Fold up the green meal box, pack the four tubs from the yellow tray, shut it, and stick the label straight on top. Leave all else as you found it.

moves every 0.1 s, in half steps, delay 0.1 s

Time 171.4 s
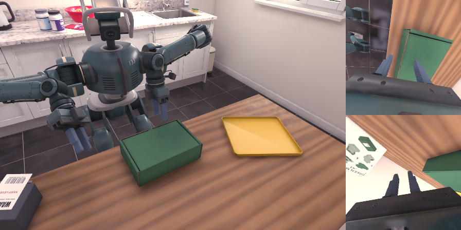C537 R440614357551556435532558575025e338593403 L494623413512597481550477416057e534565481

E545500
E551500
E538500
hold
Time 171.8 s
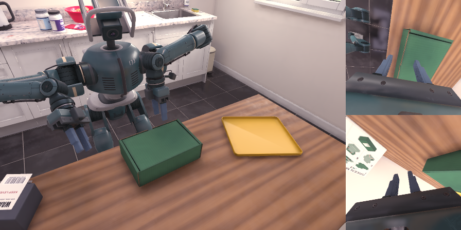C537 R440614357551556435532558575025e338593403 L494623413512597481550477416057e534565481

hold
hold
hold
hold
hold
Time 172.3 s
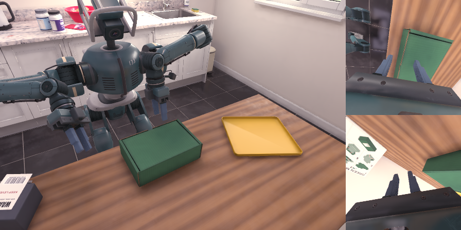C537 R440614357551556435532558575025e338593403 L494623413512597481550477416057e534565481

B500500498
B499501490
B497502474
B495504456
B493505442
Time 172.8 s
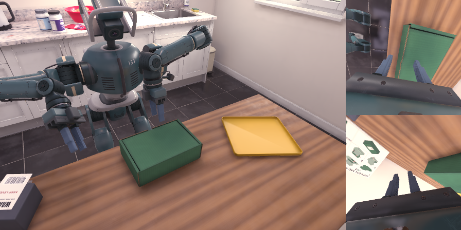C537 R433614357548556433535558573025e335593406 L490623411511597480546477414057e534565479

B493506434
B492506431
B493506434
B494505441
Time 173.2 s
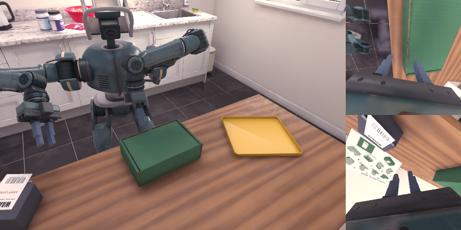C537 R406614363535556425548558566025e320593428 L472623404507597479529477407057e528565464

B495504454
B497502470
hold
hold
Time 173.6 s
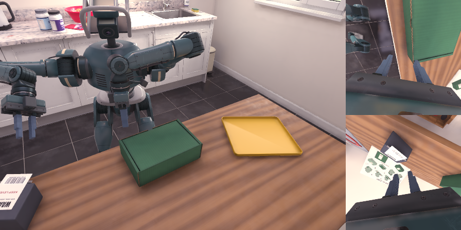C537 R390614369526556421556558559025e311593447 L460623402504597478517477404057e522565453

hold
hold
hold
hold
R498506498494498509500 L517500497502510498497
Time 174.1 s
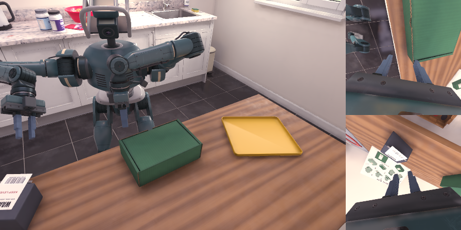C537 R391614368526556421556558559025e311593447 L461623402504597478518477404057e522565452

R497514495488498520500 L536498492503524494491
R497528493481496537500 L566498484505542493500
R496536491474494550500 L589498480508556489492
R494542489469492559500 L608498475510568488500
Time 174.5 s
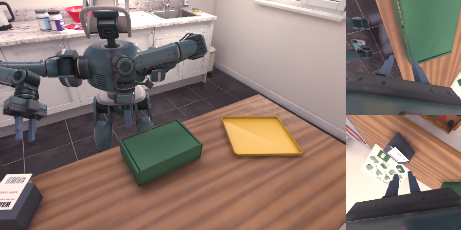C537 R390617368520553417546570555025e312593445 L468623401504598479501479402048e527568454

R494542487468492561500e519500473 L615496474511572486492e554530526
R496546477472494554500 L617498475509574485500e548528527
R498546469478494541500 L615498474509574485493e542526526
R498542467488496522500 L610498476509572485500e533524520
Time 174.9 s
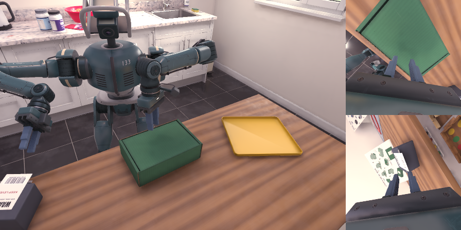C537 R389626365505539408509591539025e316594439 L491622396505598483453487413032e539575459

R499532471494500509500 L602496476509566485497
R501518484 L579496482506552489500
R501506494500500500500 L553498487505536493500
L527500495503518494500
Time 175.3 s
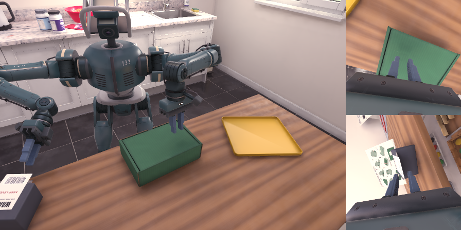C537 R389633359503534406499594534025e319596435 L512622391507599486419497442022e545579463

hold
R500500500
hold
hold
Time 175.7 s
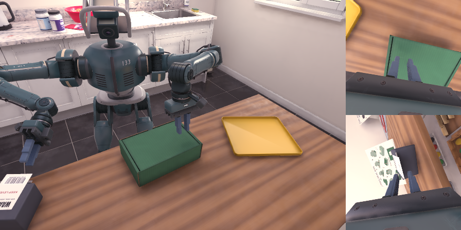C537 R389633359503534406499594534025e319596435 L515622390508599487414500448022e545580463

hold
hold
L498498500
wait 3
R498502491
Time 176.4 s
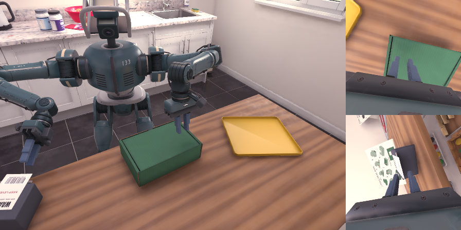C537 R389633359503534406499594534025e319596435 L515622390508599487414500448022e545580463

R495502483500498500500
R493504470
R493506462500496500500
R497506461
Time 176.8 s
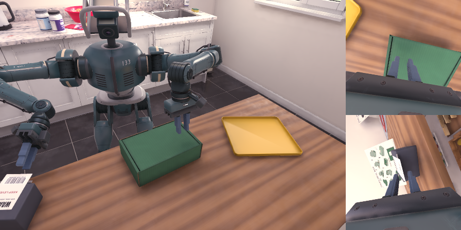C537 R388634355504534406498594534025e319596435 L515622390508599487414500448022e545580463

R498506465
R501502474
R501502482500500500475
R502500490
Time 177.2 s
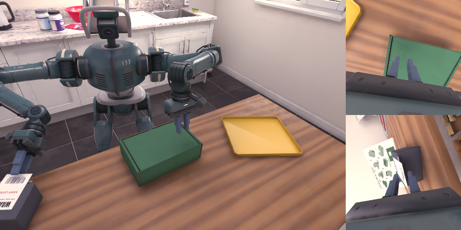C537 R388635348505534406498594534024e320597433 L515622390508599487414500448022e545580463

hold
hold
hold
L500502500
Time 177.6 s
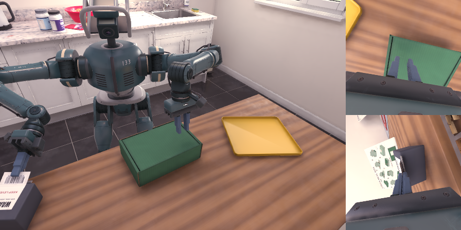C537 R388633347505533406498595533000e321597433 L515622391508599487414500448022e545580463

R499512504
R499506504
R499494506
R499474508e499478508
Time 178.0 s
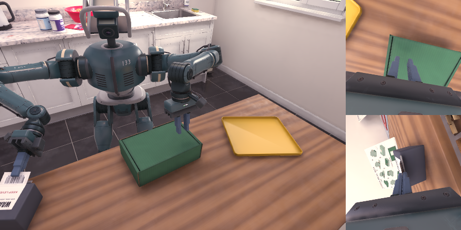C537 R388633347505533406498594533000e321597433 L515622390508599487414500448022e545580463

R500450510
R504432509
R513430508502498500500
R538440517500492500500
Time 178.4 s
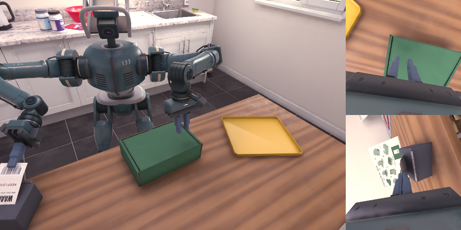C537 R388623348505534406498594534000e320592435 L515622391508599487414500448022e545580463

R568456527500488500500
R599478537500482500500e540470473
R620492544500478500500e556468463
R627500548500478500500e563472459
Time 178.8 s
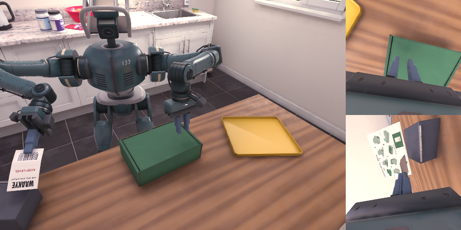C537 R404615354515534407495594534000e325587432 L515622391508599487414500448022e545580463

R629502548500476500500e571478456
R629502548500476500500e577480459
R631500551500476500500e582480462 L500500500
R629500550500476500500e588486465
